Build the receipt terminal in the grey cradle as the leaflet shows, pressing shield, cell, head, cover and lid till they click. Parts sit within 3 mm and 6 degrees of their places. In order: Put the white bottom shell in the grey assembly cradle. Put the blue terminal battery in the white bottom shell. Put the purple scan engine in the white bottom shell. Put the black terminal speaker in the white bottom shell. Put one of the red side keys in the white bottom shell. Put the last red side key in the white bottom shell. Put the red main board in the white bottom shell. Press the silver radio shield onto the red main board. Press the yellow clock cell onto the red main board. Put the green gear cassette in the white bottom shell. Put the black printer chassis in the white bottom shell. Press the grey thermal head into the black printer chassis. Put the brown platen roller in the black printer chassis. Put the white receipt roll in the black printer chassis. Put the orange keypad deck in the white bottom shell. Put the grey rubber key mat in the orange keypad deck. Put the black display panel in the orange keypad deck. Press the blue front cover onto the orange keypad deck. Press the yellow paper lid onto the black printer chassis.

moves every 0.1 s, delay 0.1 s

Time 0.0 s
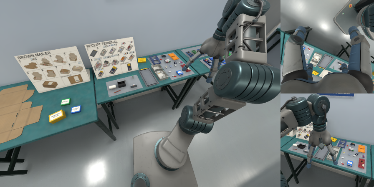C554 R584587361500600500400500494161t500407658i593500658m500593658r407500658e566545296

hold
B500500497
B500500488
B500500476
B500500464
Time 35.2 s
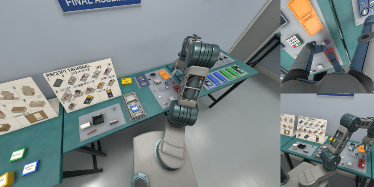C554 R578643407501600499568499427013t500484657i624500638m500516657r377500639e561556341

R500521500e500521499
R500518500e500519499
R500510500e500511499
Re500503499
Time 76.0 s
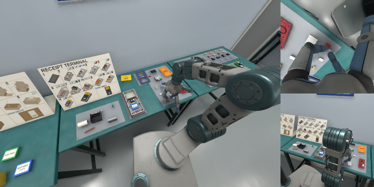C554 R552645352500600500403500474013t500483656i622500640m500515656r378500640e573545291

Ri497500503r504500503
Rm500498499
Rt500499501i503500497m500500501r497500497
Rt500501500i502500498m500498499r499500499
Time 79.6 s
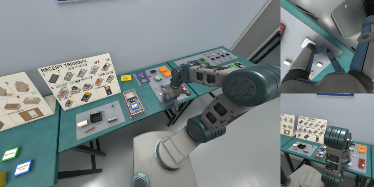C554 R553652351500600500404500474009t500485657i622500639m500512656r377500639e572546294

hold
Rm500507503
Rm500507503
Rm500507503
hold
R500494500m500507503
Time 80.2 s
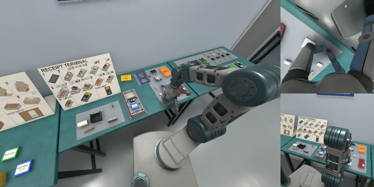C554 R553651351500600500404500474012t500484657i623500638m500515656r376500638e572546294

R499486500
R499484502m500500501
R499486504m500496499
R499492504
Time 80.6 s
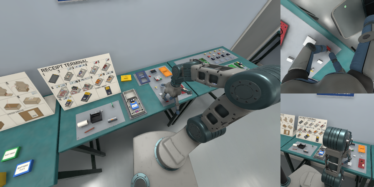C554 R552647351500600500404500474018t500484657i623500638m500521659r376500638e573545292

R499497502
hold
Rm500499499
hold
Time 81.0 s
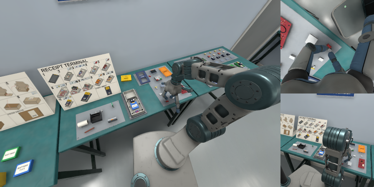C554 R552645352500600500404500474014t500484657i623500638m500517658r376500638e573545292

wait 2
R499504497
R498510495
R498513495
R498514496
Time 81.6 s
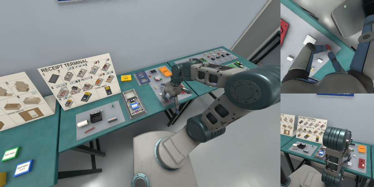C554 R552647351500600500404500474013t500484657i623500638m500516657r376500638e573545292

R499512498
R500509499
R500504500500501500500
Rm500501501
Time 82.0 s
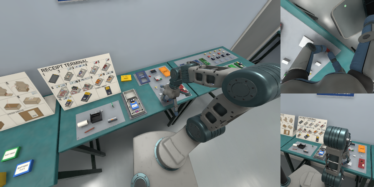C554 R551651350500600500404500474012t500484657i623500638m500515656r376500638e572545294

hold
Rt500505500m500498501
hold
Rt500505500m500497501
Rt500505500m500497501
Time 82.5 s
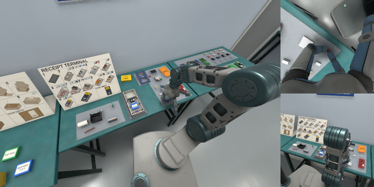C554 R551651350500600500403500474007t500487658i623500638m500513657r376500638e572545294

Rt500505500m500497501
Rt500504500m500497501
Rm500496501
R502503500t500502499m500499500
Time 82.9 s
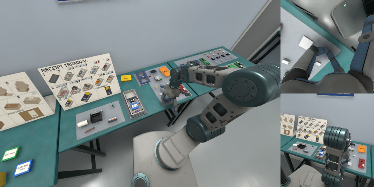C554 R551651350499600500403500474000t500492658i623500638m500510657r376500638e572545294

Rt500505498i498500502m500496498r503500503
Ri497500503r504500504
Rt500504498i496500504r506500505
R500500500500500500500i495500505r505500504
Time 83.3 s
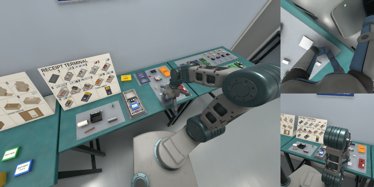C554 R551651350499600500403500474000t500494658i622500640m500509657r378500640e572545294

Ri494500504
Rt500503498i498500502r504500503
Ri498500501m500496498
Ri497500502
Rt500500499i499500501m500499499r499500500
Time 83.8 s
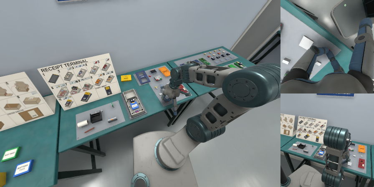C554 R551651350499600500403499474000t500494658i616500645m500509657r385500645e572545294

Rt500495500i505500496m500503500r495500496
Rt500491500i508500493m500507500r492500493
Rt500492500i507500493m500507500r493500494
hold
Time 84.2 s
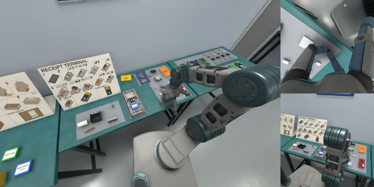C554 R551651350499600500403499474007t500487658i621500641m500513657r379500641e572545294

hold
hold
Ri500500501r499500499
Ri501500500
hold
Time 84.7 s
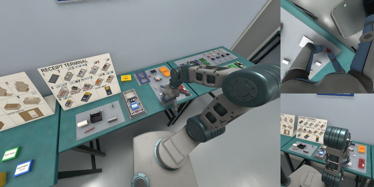C554 R551651350499600500403500474014t500484658i624500638m500516657r376500639e572545294

hold
R501494500
R501487500500500499500
R501484502
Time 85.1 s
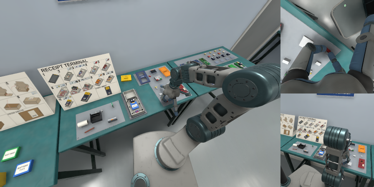C554 R551650350499600500403500474014t500484658i625500638m500516657r376500638e572545293

R499486504
R499492504
R499497502
R500499501
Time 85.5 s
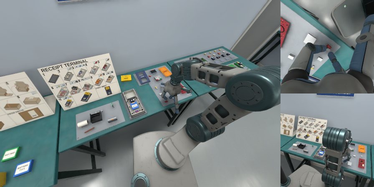C554 R551645351500600500403500474014t500484658i625500638m500516657r376500638e573545291

hold
hold
hold
hold
R499505498
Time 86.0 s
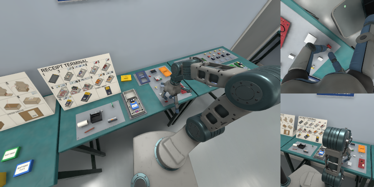C554 R551644351500600500403500474014t500484658i625500638m500516657r376500638e573545291

R497510495
R497514495
R498514496
R499512498
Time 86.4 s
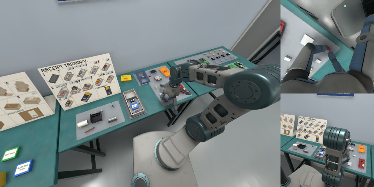C554 R550649350500600500403500474014t500484658i625500638m500516657r376500638e572545292

R499509499
hold
R500501500
hold
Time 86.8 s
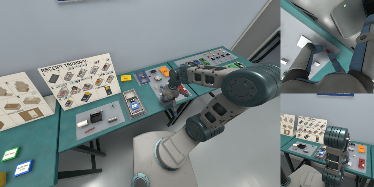C554 R550652349500600500403500474014t500484657i625500638m500516657r376500638e572545294

Rt500505500m500496501
hold
Rt500501500m500495500
Rm500493499
Rt500497500m500493499
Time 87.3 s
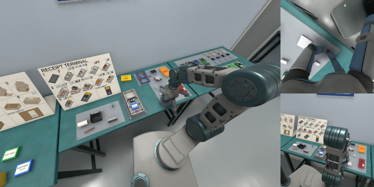C554 R550652349500600500403500474008t500488657i625500638m500514658r376500638e572545294

Rt500503499i499500501m500496498
Ri497500503m500496497r503500502
Ri496500504r504500503
Ri496500504r505500505
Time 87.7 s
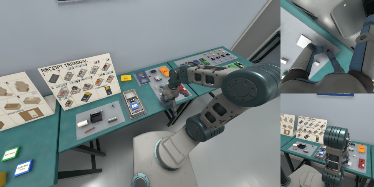C554 R549652349500600500403500474006t500487657i624500638m500512658r376500638e572545294

Rr505500504
Ri498500502r506500505
Rr504500503
hold
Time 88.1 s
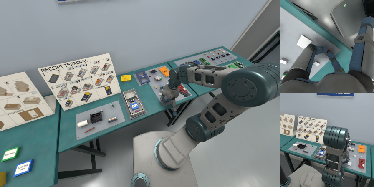C554 R549652349500600500403500474006t500488657i620500642m500513658r382500643e572545294

Rr502500501
hold
hold
R501500500
hold
hold
R501500500
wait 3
R501491500
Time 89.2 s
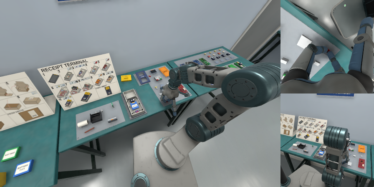C554 R550652349500600500403500474006t500489657i619500643m500513658r386500646e572545294

R499481500499501500500
R492474499500505500500
R481473499500510500500
R476482498500513500500t500503501i505500495m500498502r489500492
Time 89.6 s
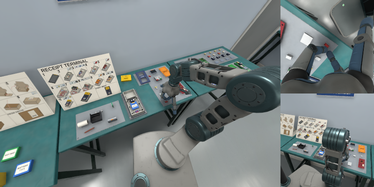C554 R547643349500600500402500479000t500489657i619500643m500508656r386500646e573545291

R484493499
Rt500504501m500497501
Rt500503499m500496498r498500498
R500500500500500500500t500504498i499500501m500494497r502500501
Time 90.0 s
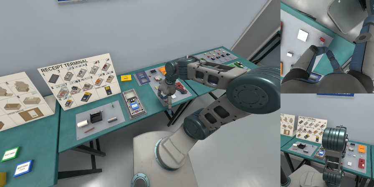C554 R542640349500600500401500489000t500492658i623500639m500508658r377500639e573545290

Rt500502498m500497498r502500501
Rt500497499i499500500m500502499r499500500
Rt500493500i501500499m500507500r498500498
Rt500493500i502500498m500508500
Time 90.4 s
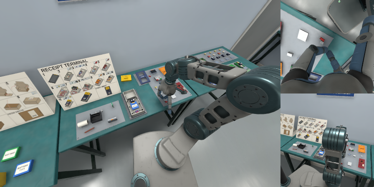C554 R542640349500600500401500489000t500490657i622500640m500509657r377500639e573545290

hold
hold
hold
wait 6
R505500501500497500500
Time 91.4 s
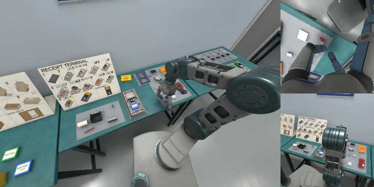C554 R542640349500600500401500489013t500484658i624500638m500516658r376500638e573545290

R511500503500494500500
R516503505500491500500
R517507505500490500500
R512511503500493500500
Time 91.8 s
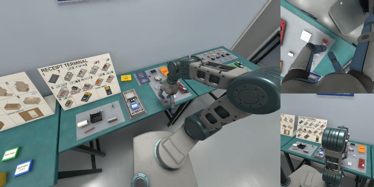C554 R546641350500600500402500481013t500484658i624500638m500516658r376500638e573545290

R505513501
R500509501
R500504500
hold
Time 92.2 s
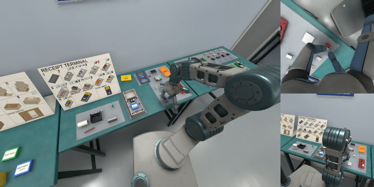C554 R549645351500600500403500474013t500484658i624500638m500516658r376500638e572545292

hold
hold
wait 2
R501508498
R501515496500499500500
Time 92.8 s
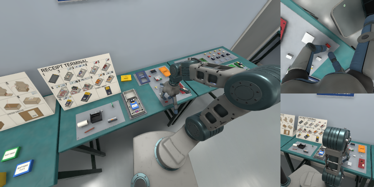C554 R549646351500600500403500475013t500484658i624500638m500516658r376500638e572545292

R501516496
R500512498
R500507499
hold
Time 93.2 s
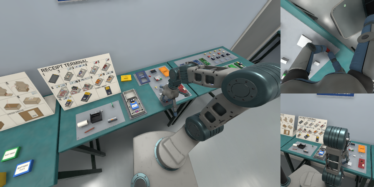C554 R549652349500600500404500474013t500484658i624500638m500516658r376500638e572545294

hold
Rt500505500m500495500
hold
Rt500505500m500494500
Rt500505500m500494499
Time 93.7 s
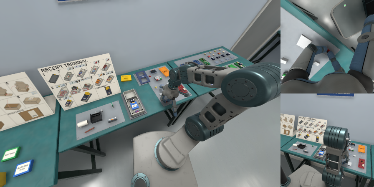C554 R549652349500600500404500474005t500488657i624500638m500512658r376500638e571545294

Rt500501500m500498499
Rt500502498i497500503m500495497r502500502
Ri494500505r503500503
Ri494500506r504500504
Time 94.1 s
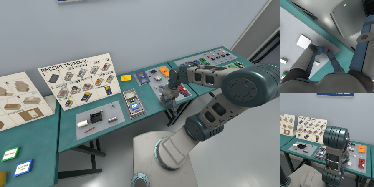C554 R549652349500600500404500474003t500490657i623500639m500511658r377500639e572545294

Ri495500504
Ri496500503r503500502
hold
R501500501i497500502r502500502
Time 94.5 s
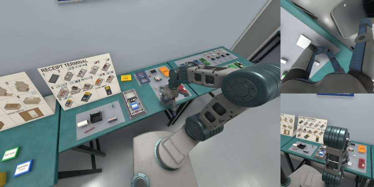C554 R549652349500600500404500474003t500489657i617500644m500511658r381500642e572545294

R501492501r505500503
R500483500500501500500
R493474499500504500500r503500502
R484472498500509500500
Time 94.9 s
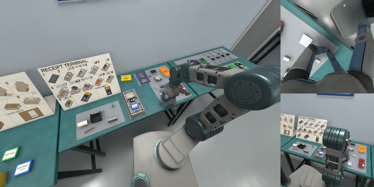C554 R549647349500600500403500475003t500489657i614500646m500511658r386500646e572545292

R468479498500518500500
R454489496499526500500
R447496496499529500500
R446499495499530500500
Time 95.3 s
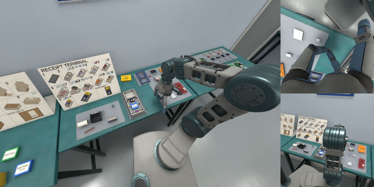C554 R534639348500600500400500504003t500489657i614500646m500511658r386500646e572545292

R446500495500531501500
R446501495500531501500
R446500495500530501500
R447500495500530500500
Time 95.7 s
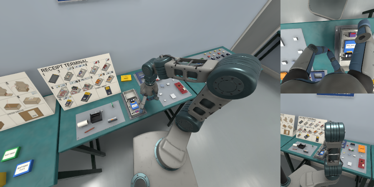C554 R514639346500600500410500543003t500489657i614500646m500511658r386500646e562545301

R447500495500531500500
R447500495500531501500
R451501496500528501500
R457502496500524501500
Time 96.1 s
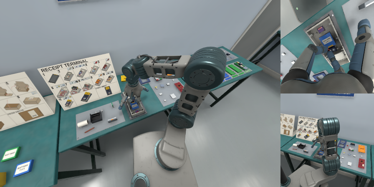C554 R488639343501600500442500581003t500489657i614500646m500511658r386500646e547546310

R471505497500517501500
R485507498500509501500
R495505500500504501500
R498502501
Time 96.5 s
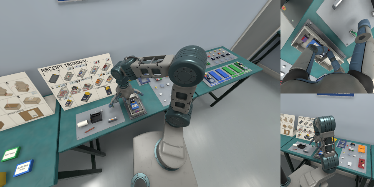C554 R477641342501600500460500592003t500489657i614500646m500511658r386500646e536547313

hold
hold
hold
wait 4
R500501500
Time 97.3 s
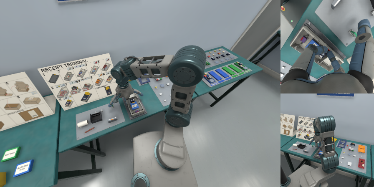C554 R477642343500600500461500592003t500489657i614500646m500511658r386500646e536547314

R501502500500501500500
R501504500
R500504500
R500504500
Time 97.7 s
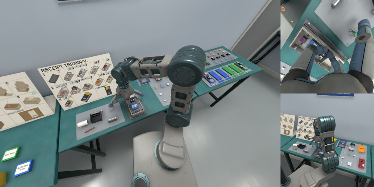C554 R477643343500600500462500592003t500489657i614500646m500511658r386500646e536547314

R500504500
R500503500
hold
hold
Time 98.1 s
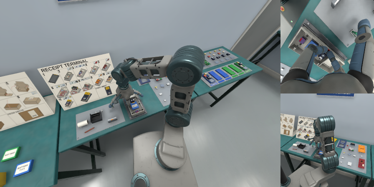C554 R477644343500600500462500592003t500489657i614500646m500511657r386500646e535547314

Rm500496498
Rt500501499i502500498m500498498r498500498
Rt500497500i507500495m500502499r493500495
Rt500495500i509500493m500505500r491500493
Ri508500494r492500494
Rm500504501
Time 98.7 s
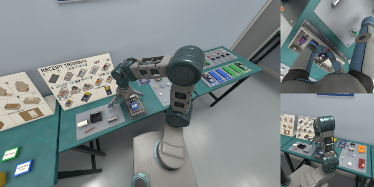C554 R477644343500600500462500592007t500486657i621500641m500513656r379500641e535547314

R500501500t500497501m500504501
Rm500504502
Rt500497502m500505502
Rt500496502
Rm500506502
R501500500t500496502m500506503
R502494502500499500500t500496502
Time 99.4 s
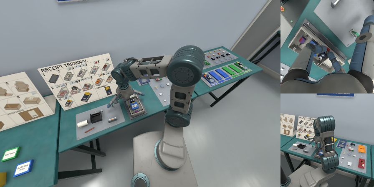C554 R477644343500600500462500592011t500485657i624500638m500515656r376500638e535547314

R505488506500498500500t500496502
R512488520500494500500t500501500m500499500
R520492534500490500500t500502499m500497499
R525497543499488500500e509505512
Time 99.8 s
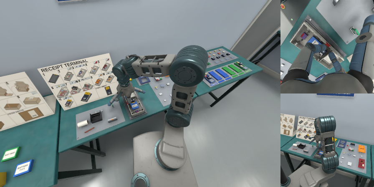C554 R479640347500600500458500591019t500482659i624500638m500519659r376500638e537547314

R527499545499487500500t500501499m500498499
R528500545500487501500
R527500546500487501500
R528500546500487500500
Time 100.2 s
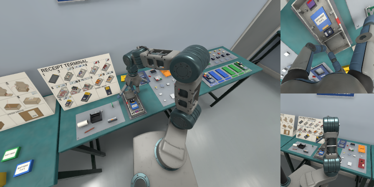C554 R490639365499600498441501581014t500484657i624500638m500516658r376500638e540549320

R528500547501486500500
R527500546501486500500
R527500546500487500500
R527500546500487500500
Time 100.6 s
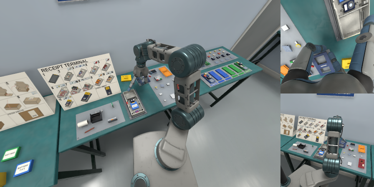C554 R501639383499600498428501569014t500484657i624500638m500516658r376500638e541553329

R527500546500487501500
R527500546501487501500
R526501545501487500500
R524504541501488500500
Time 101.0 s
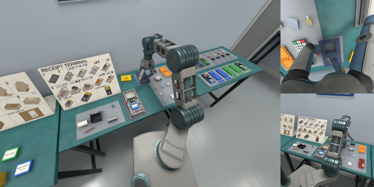C554 R514639405498600497414500552014t500484657i624500638m500516658r376500638e542559342

R521508535500489500500
R513512522
R504514509501498500500
R499509501
